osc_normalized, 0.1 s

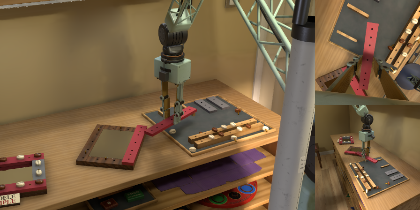R 877 -87 867, 0 -1 -100, -94 -35 0, 41. Camera -496 745 1681, 79 -44 -43, -48 -88 1

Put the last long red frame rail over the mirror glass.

[0.030, 0.139, 0.000, 0.002, -0.004, 0.065, 0.64]
